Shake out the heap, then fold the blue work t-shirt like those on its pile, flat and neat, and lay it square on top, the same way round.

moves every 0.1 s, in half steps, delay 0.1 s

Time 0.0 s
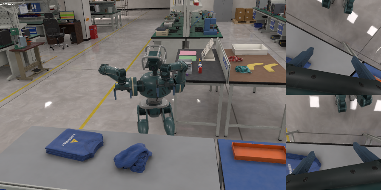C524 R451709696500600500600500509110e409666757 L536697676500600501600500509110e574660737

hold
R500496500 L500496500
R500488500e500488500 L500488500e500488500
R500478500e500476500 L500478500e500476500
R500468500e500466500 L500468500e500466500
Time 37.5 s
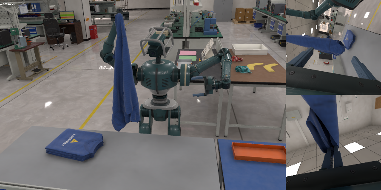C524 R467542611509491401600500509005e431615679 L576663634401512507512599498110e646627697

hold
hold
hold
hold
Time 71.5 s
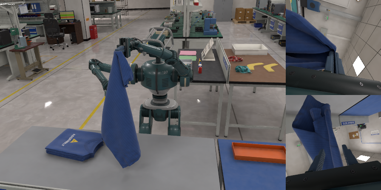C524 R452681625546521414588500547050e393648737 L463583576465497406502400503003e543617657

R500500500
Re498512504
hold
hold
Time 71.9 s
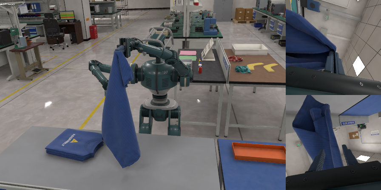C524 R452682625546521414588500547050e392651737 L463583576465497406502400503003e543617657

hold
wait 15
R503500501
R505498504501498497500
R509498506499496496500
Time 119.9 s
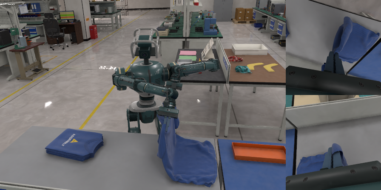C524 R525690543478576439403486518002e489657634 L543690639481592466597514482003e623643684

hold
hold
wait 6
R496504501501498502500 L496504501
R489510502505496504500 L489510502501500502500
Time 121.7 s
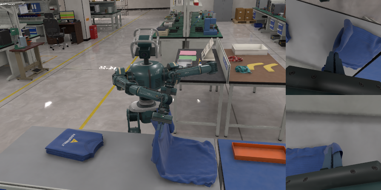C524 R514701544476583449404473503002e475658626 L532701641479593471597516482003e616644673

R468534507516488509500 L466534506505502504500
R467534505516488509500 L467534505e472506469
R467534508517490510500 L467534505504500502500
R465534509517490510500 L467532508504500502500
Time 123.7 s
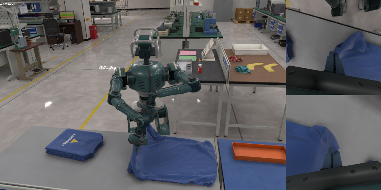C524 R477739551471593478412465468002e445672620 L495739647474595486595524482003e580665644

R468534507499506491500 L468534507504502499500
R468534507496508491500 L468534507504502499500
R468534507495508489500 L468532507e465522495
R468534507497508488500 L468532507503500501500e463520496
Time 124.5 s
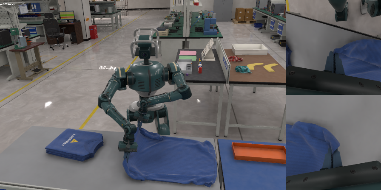C524 R463753554482596478405477479002e427679622 L481753650475596493595524482003e564676641

R463526506497510488500 L464526507503500501500
R461524507495510486500 L464524507504502499500
R461522510497510485500 L461522507504502499500
R461522510497512485500 L460520508
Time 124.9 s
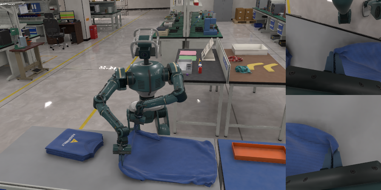C524 R455759555488596476402485486002e418681626 L473759652475597496595524482003e556681642

R461518507497514485500 L460518508504500502500
R460518508499512484500 L461518510506502501500
R458516506499512484500e462500523 L460516508506502501500
R457516507497512485500 L458514509e466526513
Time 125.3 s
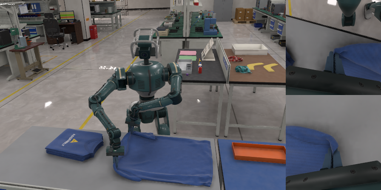C524 R447764557498597475400496495002e409684630 L464764653475597500595525482003e548686643

R458514506497512485500 L458514509503500501500e469538518
R460514508497512485500 L460512508504500502500e471548522
R462510508498512487500 L463510506504502502500e476544521
R468508507498510489500 L468508507503502501500e476538521
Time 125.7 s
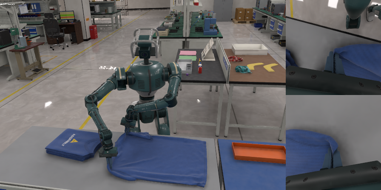C524 R437767559506596473400508504002e402684635 L455767655475597503595525482003e541694647

R476506504499506491500 L476504507e481528518
R482504502498504494500 L483504504e489520512
L491502501501500502500
hold
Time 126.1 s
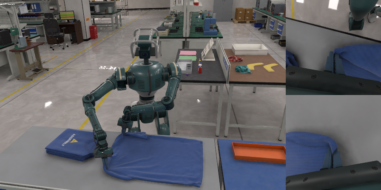C524 R432768560512595471401515509002e397685639 L450768656475597504595525482003e537700651

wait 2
R498500501
hold
R500500500500502500540 L500500500500500500540
R500500500500502500540 L500500500500500500540
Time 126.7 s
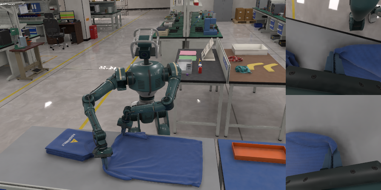C524 R432768560511595471402515509002e397685639 L449768656475597505595526482003e537700651

R500500500500500500538 L500500500500500500536
hold
hold
hold
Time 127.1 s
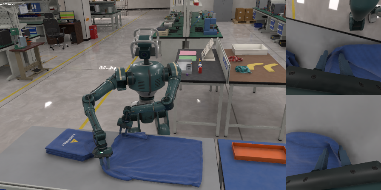C524 R431768560511595471402515510034e397685639 L449768656475597505595526482036e537700651

hold
hold
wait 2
R498488501 L500488500
R496474501 L502474499
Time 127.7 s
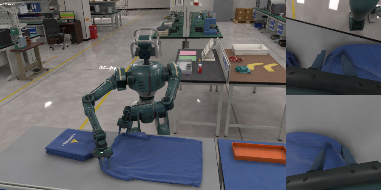C524 R431768560511595471402515510045e397685639 L449768656475597505595526482045e537700651

R493456500 L503456498
R493442500 L504442495
R494430502502502499500 L510432493
R494424502502506499500 L518428488
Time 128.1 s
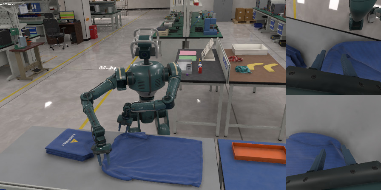C524 R430760560511595471402515510045e394681641 L450759655474597505595526482045e538697649

R497432507503518498500 L527438482501498497500e524464482
R501442512505530497500 L535450477499496496503e528466484
R504448517505534497500 L545458470499496496500e540472485
R506452520508534497503 L555462463501496497500
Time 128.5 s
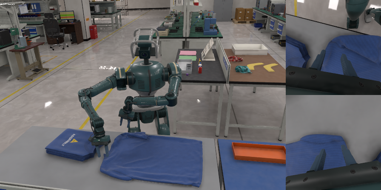C524 R429745562509595472404516523045e390676643 L456746652476597504596524483045e543689645

R508458526508534497500 L563466460501496497500
R508460530506534498500 L569470459501498497500
R509462535506532498500 L570472458499498496500
R511464534505532497500 L572474456499498496500
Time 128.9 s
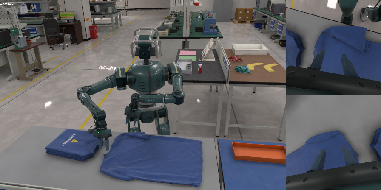C524 R431735567504596474414516548045e388672645 L469738643477597503596523486048e556685642

R511468534507532496500 L573474458501496497500
R512468535508532497500e495482503 L574476460501496497500
R513468537506532498500 L574474463499496496500
R513470537506534498500 L573472468499498496503e559476509
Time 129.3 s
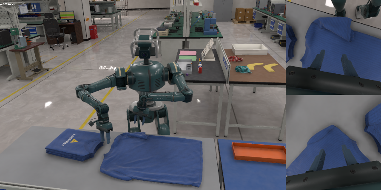C524 R433727575501597478429516568048e386669647 L485732634480598503597521488048e570681643

R511470534508534497500 L566470473499498496500e552474509
R508470530508534497503 L562468478499496496500e546478510
R509470528505534497500 L557466484502496496500e541478511
R511470527502534496500 L551466490502496496500
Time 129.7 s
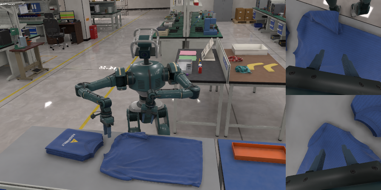C524 R436720582497598482449514585050e386666648 L500725628483598502598518490051e582676645

R511472527502534496500 L550466493502494496500
R508472526503536498500 L550464493501494497500
R508472526503536498500 L549464494501496497500
R510472525502534496500 L549466494502496496500
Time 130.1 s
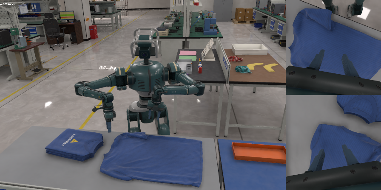C524 R437714588495599485474514596051e385664648 L512717626484599502599516495051e591672648

R508472523502534496500 L548466496502494496500
R510474525503534498500 L548464496502494496500
R510474525502536499500 L547464498502494496500
R510472525501536497500 L548464499502496496500
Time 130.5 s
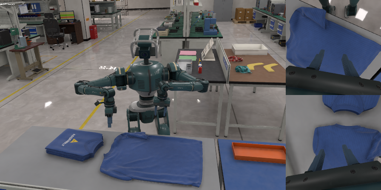C524 R439708594494599487500513599051e385663649 L523710625487599503599513498051e598668651

R508474523502534496500 L547464502502496496500
R508474523502534496500 L545464503502494496500
R510476525502534496500 L545464503502494496500
R510476525503536498500 L545464506501496497500
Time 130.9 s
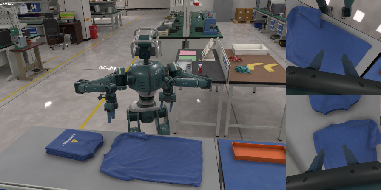C524 R441702599494599490527512596051e385661649 L533702626489599504599511503051e604664656

R508476523503536498500e501486502 L543464507501496497500e523476520
R508478523502534496500 L543464507501494494500e522472522
R508478523502534496500 L543462510502494496500e521468524
R510478522502534496500 L541462514502496496500e525464529
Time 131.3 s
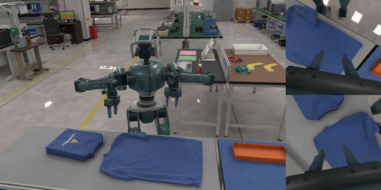C524 R443696604494600493552509585051e385659649 L543694627492600504599508506051e609659660

R510480522503534498500 L540464516502496496500e521456532
R510480522501534497500 L540462516502494496500e521456534
R507482522501536497500 L538462518501494497500e520468533
R507482522502536496500 L536462521501496497500e520474533
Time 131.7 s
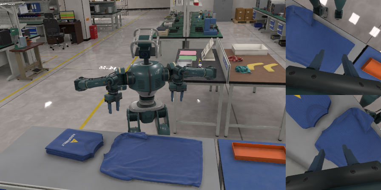C524 R446692609495600495573507568051e385657649 L552685630494600505599505510051e615651668

R509482520502534496500 L536462524502496496500e516468535
R509484520503534498500 L534462525502494496500e516464538
R509486520503536498500 L533462528502494496500e514466539
R509486520502534496500 L532464529502496496500e512466540
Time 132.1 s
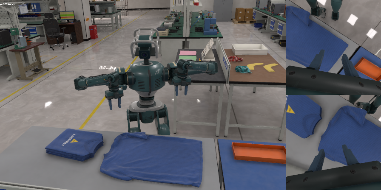C524 R447688614497600498589504546051e385656650 L559677636496600506599503514051e618644676

R508488519501530497500 L527466530502496496500e511470538
R507492514501526497500 L522470526501496497500e508480530
R504494509502520499500 L516480520501496497500e506488523
R502496506502514499500 L512486514e504490517
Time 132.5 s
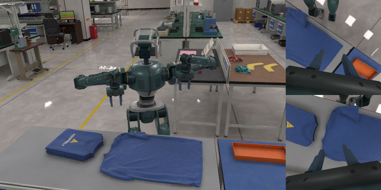C524 R449685618499600499597501524051e385654650 L565669642498600506598501517051e621638684

R502498503 L504492507e501492509
hold
L500500500
hold
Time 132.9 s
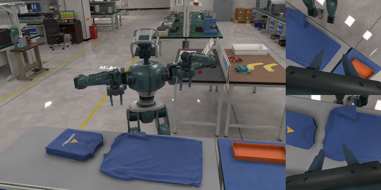C524 R449685619500600500598500518051e385654650 L567668644499600507598500518051e621636686

hold
B501503495
B503509486
B506516476
B508522468
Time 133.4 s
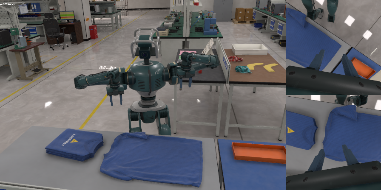C524 R449685620500600500599500517051e385654652 L567667643499600507599500516051e622636684

B510527462
B511531456
B512533452
B513533451
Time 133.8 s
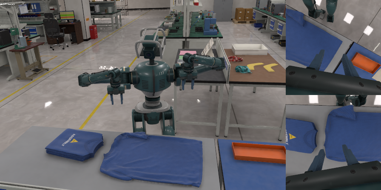C524 R450685624500600500600500505051e390654663 L570668633500600507600500505051e629636667

B513532452
B512530455
B510527459
B508524465
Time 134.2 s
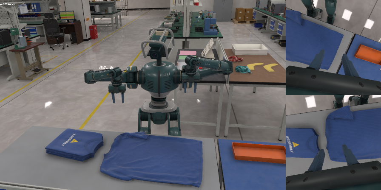C524 R451685629500600500600500491051e398654677 L571668620501600507600500491051e635636646

B506518473
B504512483
B502505492
hold
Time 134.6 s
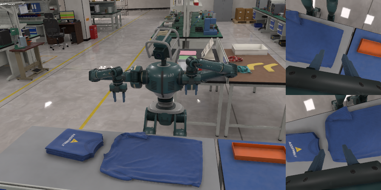C524 R453685632499600500598500482051e403654684 L571668613501600507598500482051e637636633

hold
hold
hold
R501506502500496500500 L503508501500504500500
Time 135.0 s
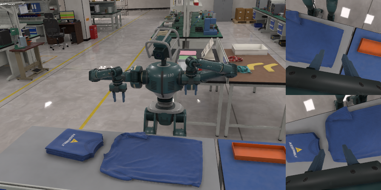C524 R452685632500600500598500482051e403654684 L571668613501600507598500482051e637636633

R499514506500490500500 L504518502500510500500
R498522508500484500500 L506528506500516500500
R499528510500480500497 L509536506498520501497
R500536514500474500500 L512546507499526503500
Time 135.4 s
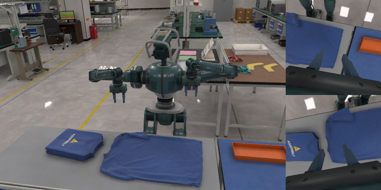C524 R452688633499600500599501489051e403655685 L572671613502600506597500475051e638638633

R498540516500470500500 L514552510501530502500
R498542516500470500500 L512554511500530500500
R501544516500468500500 L511554509498530501500
R501544516500468500500 L513556508498532501500
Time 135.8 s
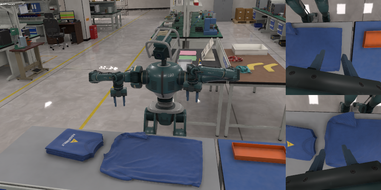C524 R452696636499600500599501510048e401659689 L574682615502600505589501455048e643645634

R498542516500470500500 L514556510500532500500
R498542516499470498500 L514554510501530502500e519522514
R500542517501468497500 L514554510499530503500
R500542517500468500500 L514554510498532501500
